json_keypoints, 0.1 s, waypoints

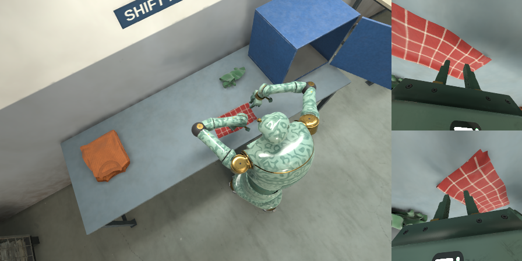R 478 -135 86, 18 30 -94, -85 53 1, 33. L 405 77 86, 32 7 -94, -23 97 0, 33. Base. Camera -107 479 1547, 39 -9 -92, -47 -87 -11
{"right": {"points": [456.9, -171.0, 199.0, 500.4, -149.3, 86.2, 455.5, -121.3, 86.7]}, "left": {"points": [366.9, 67.9, 199.3, 399.4, 102.3, 85.9, 411.6, 50.9, 86.1]}, "base": [0.0, 0.0, 0.000]}

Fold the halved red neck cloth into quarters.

{"right": {"points": [491.5, -178.1, 198.9, 523.7, -141.0, 86.3, 471.5, -132.8, 86.5]}, "left": {"points": [365.4, 22.6, 199.2, 397.4, 57.5, 85.9, 410.6, 6.3, 86.2]}, "base": [-0.2, -0.6, 0.000]}
